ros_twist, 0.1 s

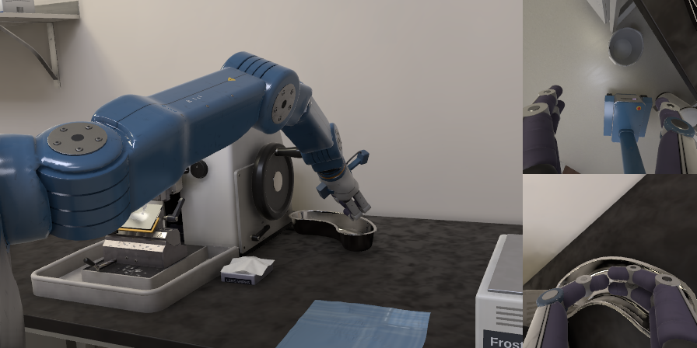R 620 -788 70, 50 -49 -72, -86 -29 -41, 0, tips 0 -9 129, 12 6 129, -12 5 131. L 658 225 98, 0 0 -100, 0 -100 0, 126, tips 0 75 145, 12 -74 147, -12 -74 147. Camera -579 -203 416, 93 -30 -19, -32 -95 -6

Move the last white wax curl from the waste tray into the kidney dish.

right_twist: {linear: {x: -0.004, y: -0.001, z: -0.077}, angular: {x: 0.00, y: 0.00, z: 0.00}}
right_gripper: {position: 0.000}
right_thumb: {thumb_x: 0.000, thumb_y: 0.000, thumb_z: 0.000}
right_index: {index_x: 0.000, index_y: 0.000, index_z: 0.000}
right_middle: {middle_x: 0.000, middle_y: 0.000, middle_z: 0.000}
left_twist: {linear: {x: 0.000, y: 0.000, z: 0.000}, angular: {x: 0.00, y: 0.00, z: 0.00}}
left_gripper: {position: 0.126}
left_thumb: {thumb_x: 0.000, thumb_y: 0.000, thumb_z: 0.000}
left_index: {index_x: 0.000, index_y: 0.000, index_z: 0.000}
left_middle: {middle_x: 0.000, middle_y: 0.000, middle_z: 0.000}
